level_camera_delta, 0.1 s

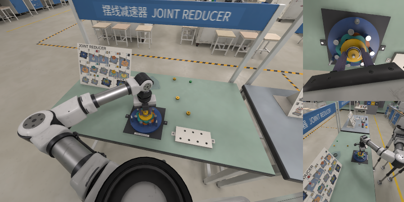R -34 542 389, 0 100 1, 99 0 12, 43. Base. Head -9 49. Camera 1418, 0 75 66, 100 0 0

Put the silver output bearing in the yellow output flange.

R500500500500500500515
